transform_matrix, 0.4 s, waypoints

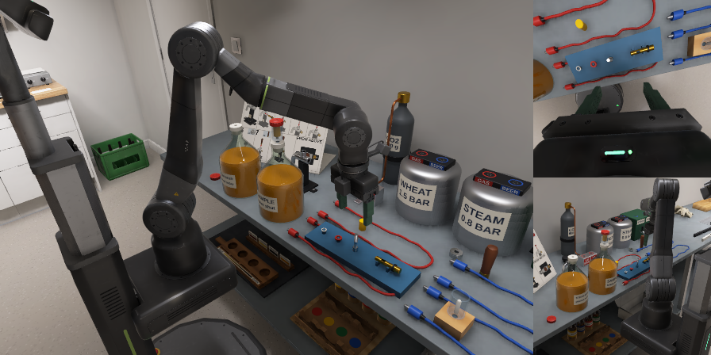R 396 -355 197, 11 -1 -99, -10 -100 0, 76. Base. Camera -176 -815 714, 49 72 -49, 80 -60 -7
matrix: 0.989 -0.100 0.110 0.396 -0.100 -0.995 -0.006 -0.355 0.110 -0.005 -0.994 0.197; gripper: 0.076
base: 0.000 0.000 0.000

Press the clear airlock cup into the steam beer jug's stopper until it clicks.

matrix: 0.969 -0.246 0.026 0.419 -0.246 -0.969 -0.005 -0.502 0.026 -0.002 -1.000 0.165
